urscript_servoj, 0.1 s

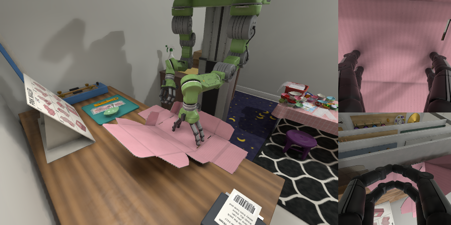R joints -19 -51 41 118 32 -84 -46, 392 -61 812, 52 32 -79, -7 94 33, 0, tips 19 -9 142, 18 2 141, -18 5 142, -18 -5 142. L joints 2 -15 79 37 44 -125 -48, 525 213 795, 0 0 -100, -1 100 0, 126, tips 18 75 147, 18 -74 147, -18 -74 147, -18 74 146. Torso joints 645. Base. Camera 1000 551 1287, -60 -59 -54, -69 72 -1
servoj([-0.3318, -0.8863, 0.7106, 2.0596, 0.5582, -1.4597, -0.8002]) # right
rq_move(255) # right
set_thumb([0.019, -0.009, 0.142]) # right
set_index([0.018, 0.002, 0.141]) # right
set_middle([-0.018, 0.005, 0.142]) # right
set_ring([-0.018, -0.005, 0.142]) # right
servoj([0.0426, -0.2581, 1.3725, 0.6499, 0.7692, -2.1794, -0.8350]) # left
rq_move(0) # left
set_thumb([0.018, 0.075, 0.147]) # left
set_index([0.018, -0.074, 0.147]) # left
set_middle([-0.018, -0.074, 0.147]) # left
set_ring([-0.018, 0.074, 0.146]) # left
set_torso([0.645])
set_base([0.000, 0.000, 0.0000])

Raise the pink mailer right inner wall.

servoj([-0.3948, -0.9331, 0.5521, 2.1050, 0.3241, -1.1208, -0.8618]) # right
rq_move(247) # right
set_thumb([0.019, -0.015, 0.144]) # right
set_index([0.018, 0.009, 0.144]) # right
set_middle([-0.018, 0.011, 0.144]) # right
set_ring([-0.018, -0.010, 0.144]) # right
servoj([0.0403, -0.2449, 1.3245, 0.6419, 0.7437, -2.1490, -0.8594]) # left
rq_move(17) # left
set_thumb([0.018, 0.068, 0.149]) # left
set_index([0.018, -0.066, 0.150]) # left
set_middle([-0.018, -0.058, 0.151]) # left
set_ring([-0.018, 0.066, 0.149]) # left
set_torso([0.644])
set_base([0.000, 0.000, -0.0003])
